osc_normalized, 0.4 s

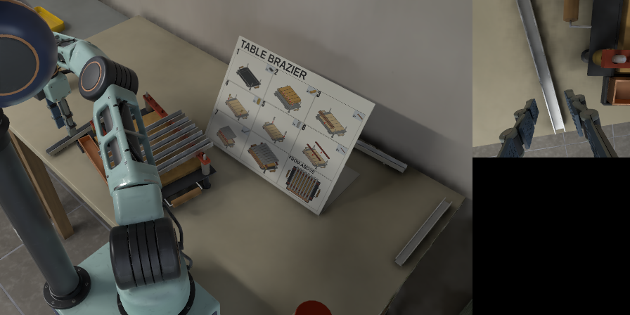R 215 646 72, 0 -1 -100, 8 -100 1, 45. Base. Camera -168 -384 963, 51 46 -72, 68 -74 1

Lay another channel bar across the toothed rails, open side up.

[0.002, 0.007, -0.055, -0.002, 0.002, 0.008, 0.35, 0.000, 0.000, 0.000]
